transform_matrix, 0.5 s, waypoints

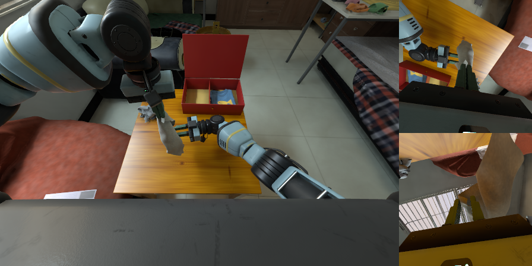R 537 122 696, -15 99 -7, -99 -15 -1, 23. L 467 117 911, 0 0 -100, -16 99 0, 2. Base. Head 0 58. Camera 207 0 1217, 53 0 -85, 0 -100 0
right matrix: 0.020 -0.988 -0.150 0.537 -0.066 -0.151 0.986 0.122 -0.998 -0.010 -0.068 0.696; gripper: 0.023
left matrix: -0.987 -0.162 0.003 0.467 -0.162 0.987 0.001 0.117 -0.003 0.000 -1.000 0.911; gripper: 0.002
base: 0.000 0.000 0.000
head: -0.001 1.014

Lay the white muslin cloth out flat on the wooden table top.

right matrix: 0.019 -0.989 -0.145 0.533 -0.074 -0.146 0.987 0.122 -0.997 -0.008 -0.076 0.695; gripper: 0.005
left matrix: -0.988 -0.155 0.004 0.467 -0.155 0.988 0.001 0.117 -0.004 0.000 -1.000 0.911
